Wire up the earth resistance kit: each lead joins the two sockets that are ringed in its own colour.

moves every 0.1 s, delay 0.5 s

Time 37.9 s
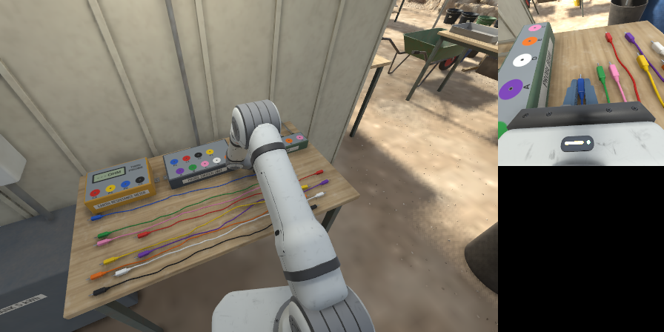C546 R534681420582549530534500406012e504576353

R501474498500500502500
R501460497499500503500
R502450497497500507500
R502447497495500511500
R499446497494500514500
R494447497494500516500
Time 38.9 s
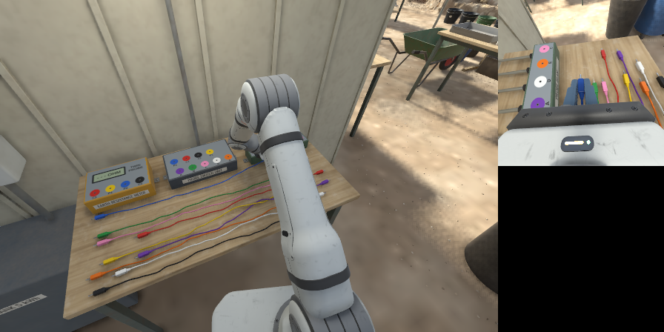C546 R535656419573563526535499406012e511553340

R442492499493499518500
R439497499493499518500
R439499499493500517500
R438500499493500517500
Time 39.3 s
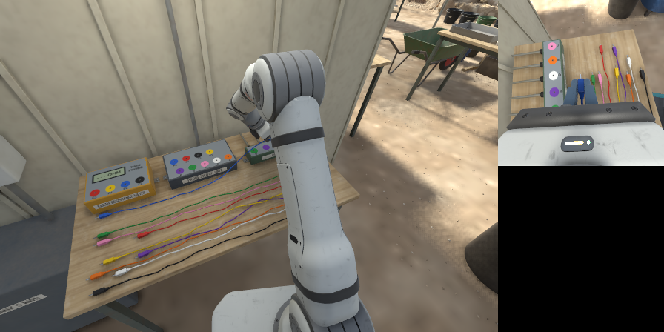C546 R523638418556580520535499407012e514542330

R439500499493500518500
R439500499493499518500
R439500499493499518500
R438501498493499518500
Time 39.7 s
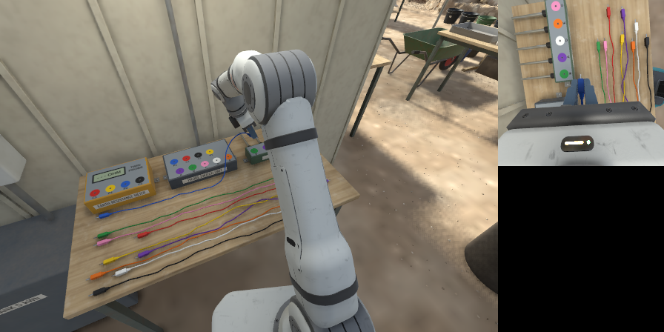C546 R499635417534593512537499407012e509543330

R438501499493500518500
R439500499493500517500
R439501499493500517500
R439502498493500518500
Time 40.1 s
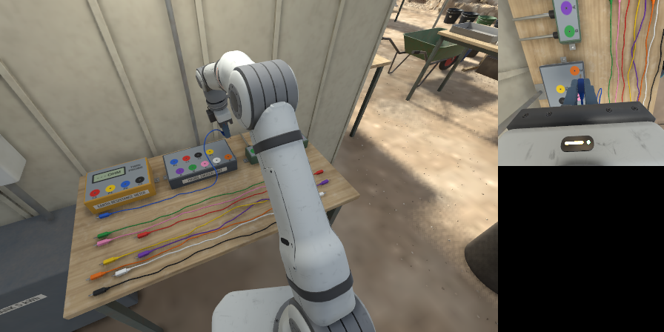C546 R473635417509600503538499408012e503549334

R440506498492500518500
R444513499493500517500
R458530500493500516500
R474543499494500514500
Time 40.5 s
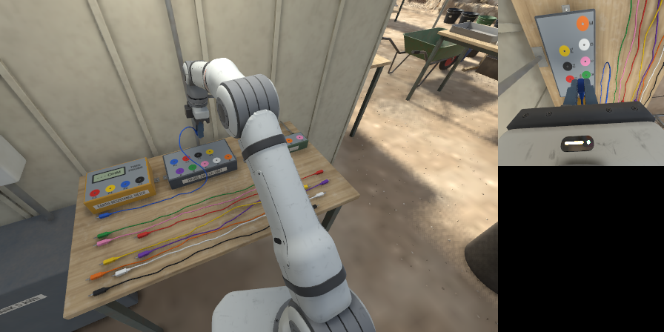C546 R448634416485599493539499408012e497558339

R489545500496500509500
R497538500498500504500
R500525500
R501515499
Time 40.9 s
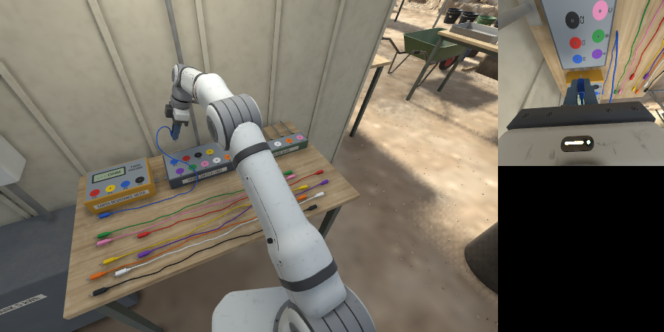C546 R425639416462591483540500408012e491571345

R501506499
hold
hold
hold
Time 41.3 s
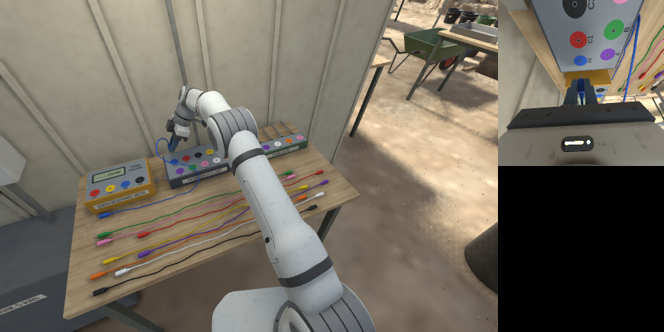C546 R422655416454586479540500409012e490579348

hold
hold
hold
hold
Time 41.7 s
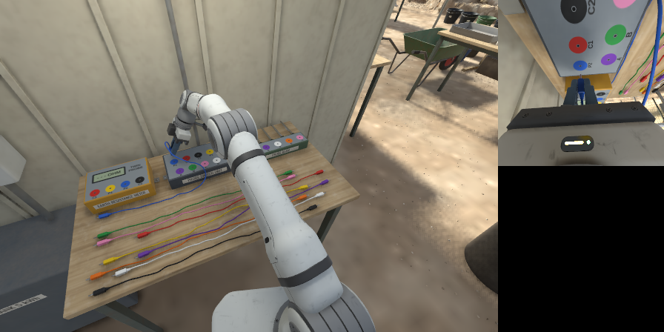C546 R422656415454587480540500408012e490579349

hold
hold
hold
hold
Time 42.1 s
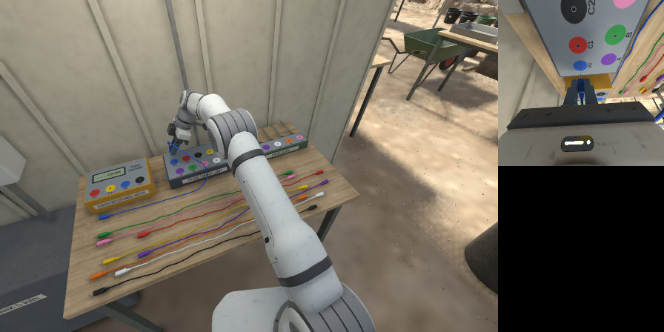C546 R422656415454587480540500408012e490579349

hold
hold
hold
R501509500
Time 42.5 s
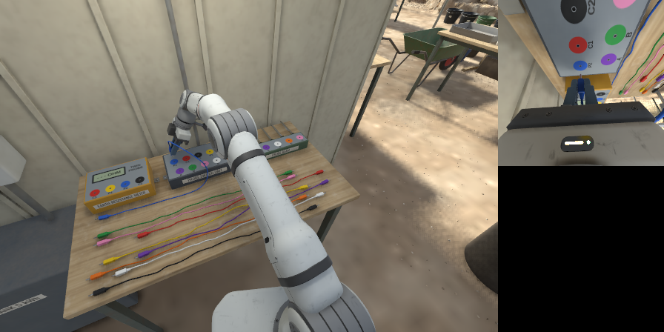C546 R422656415454587480540500408012e490579349

R501517500501500501500
R501517500
R500509500
R498505499
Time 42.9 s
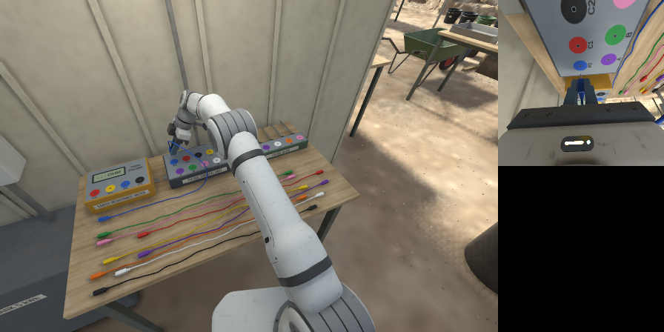C546 R422656415454587480540500408012e490579349

R496504498
R497504498
R499503499
R500505500
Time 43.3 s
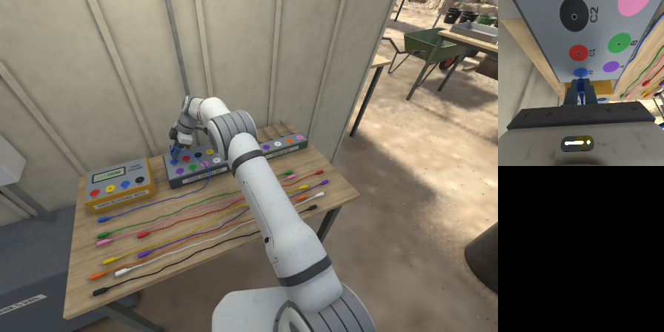C546 R422662416454586480540501408012e490581349

R501506500
R500504500
R500503500
hold
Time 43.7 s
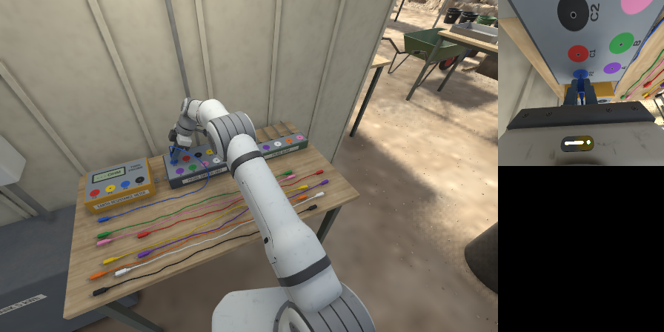C546 R421663415454586480540501408012e489582349

hold
R500505500
R500509500
R500512500
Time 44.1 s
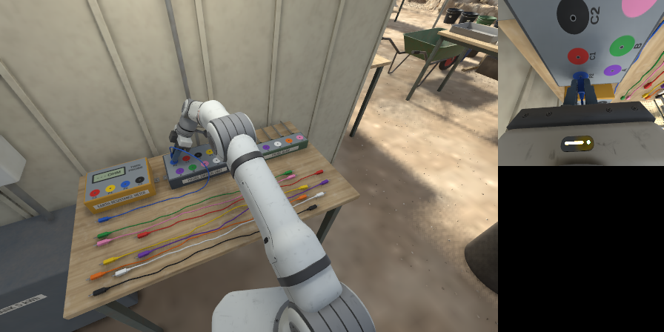C546 R421665415453586480540501409012e489582350

R500514500
R500516500
R500516500
hold
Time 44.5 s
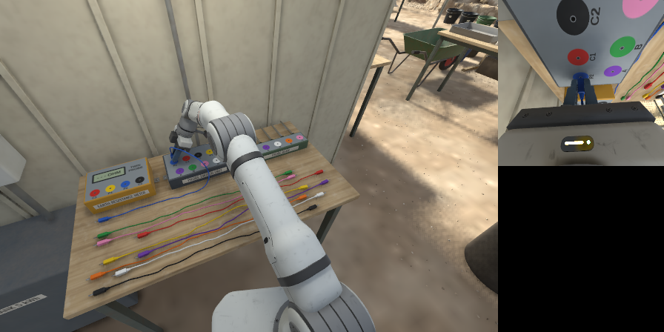C546 R421665415453586480540501409012e489583350

hold
R500511500
R500506500
R500503500
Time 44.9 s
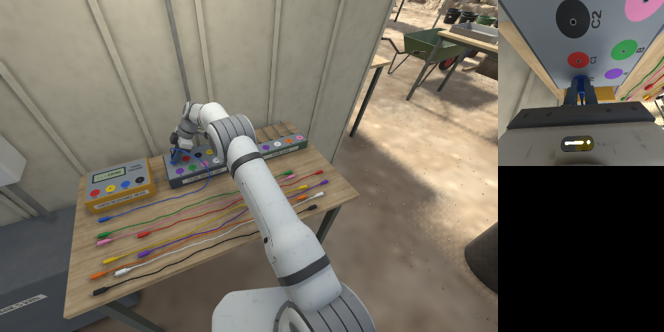C546 R421667416452586480540501409012e489584351

R500499500
hold
hold
hold
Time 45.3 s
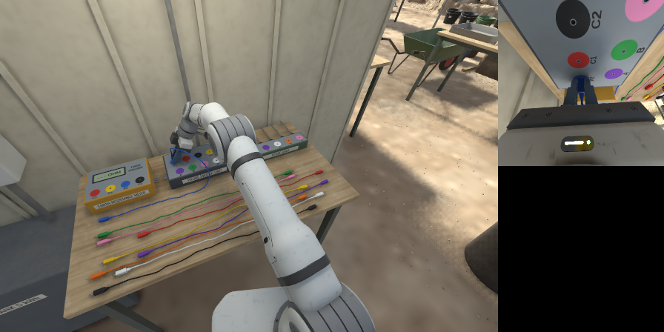C546 R421666416453586480540501409012e489584350

hold
R500498500
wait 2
R500498500500500500512
hold
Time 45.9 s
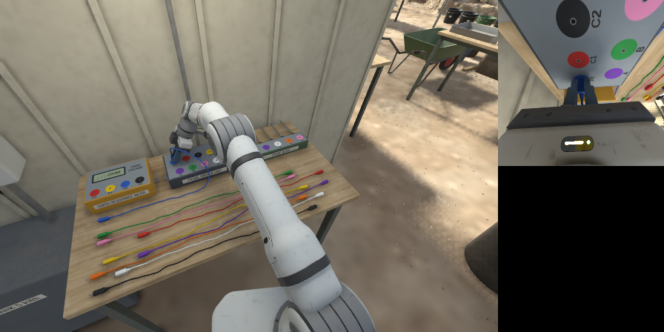C547 R421666415454586480540500409012e489583350

hold
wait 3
R501497500
R502492501
R505481502
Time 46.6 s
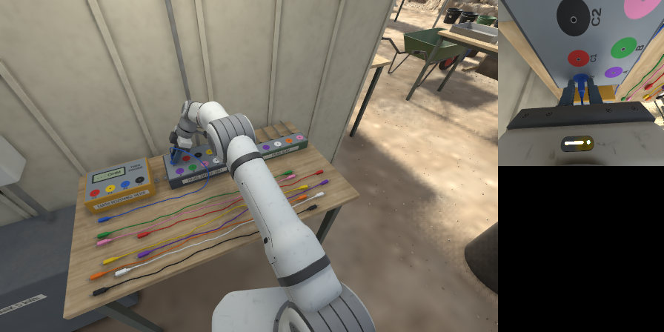C546 R421666415454586480540500409024e489583350

R509467503
R512456503497504499500
R513451503491510496500
R510451501486515494500
R508453498482518493500
